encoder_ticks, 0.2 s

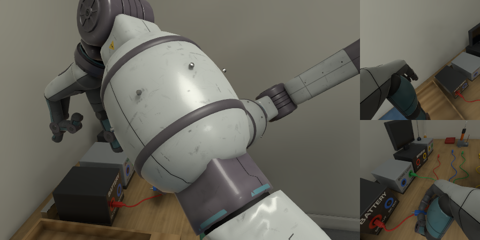R joints 58 12 -72 96 12 -100 152, 678 128 58, 44 42 -80, 36 -89 -27, 0, tips 23 44 133, 28 70 136, 9 56 78. L joints 60 48 -28 105 48 -92 30, 730 335 334, 0 0 -100, -100 0 0, 83, tips 21 14 152, 22 -126 154, 8 -54 93. Torso joints 554. Base. Camera 394 717 594, 30 -85 -43, -95 -32 -3
2708,2187,1224,3146,2183,911,3775,0,23,44,133,28,70,136,9,56,78,2730,2590,1729,3246,2591,1001,2389,83,21,14,152,22,-126,154,8,-54,93,554,0,0,2048

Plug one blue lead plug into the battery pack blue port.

2714,2130,1247,3056,2177,877,3831,0,29,66,121,33,48,121,9,56,78,2730,2591,1730,3246,2592,1001,2389,83,21,13,152,22,-130,153,8,-54,93,554,0,0,2048
